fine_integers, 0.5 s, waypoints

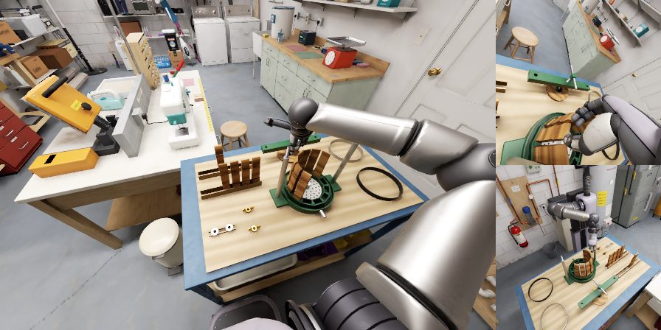R 505 -296 1107, -4 8 -100, 67 -74 -9, 22, tips 10 22 104, 17 57 105, 4 56 106, -8 34 56. Base. Head -16 47. Camera 127 -24 1500, 65 -18 -73, -27 -96 0
50469,-29611,110723,-28492,-10916,64,2177,965,2227,10419,1730,5704,10536,360,5624,10555,-840,3389,5566,0,0,0,-2763,8241

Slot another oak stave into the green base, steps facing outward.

62510,-12986,107838,-25989,-19455,3362,2168,969,2172,10394,1753,5653,10483,362,5590,10525,-840,3464,5539,-3,0,1,-2763,8241
